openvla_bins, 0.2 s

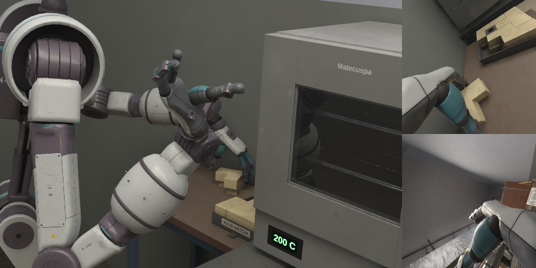R 11 -113 1090, 51 -31 -80, -84 -35 -41, 119, tips 21 -14 152, 30 130 154, 6 130 155. L 105 138 2080, -8 88 47, -92 -25 30, 112, tips 22 8 154, 30 -124 155, 6 -125 155. Base. Camera 1642, 3 -95 -31

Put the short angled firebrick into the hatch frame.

128 128 128 128 128 128 255 128 128 128 128 128 128 128 128 128 127 133 129 128 128 128 241 128 128 128 128 128 128 128 128 128 128 128 128
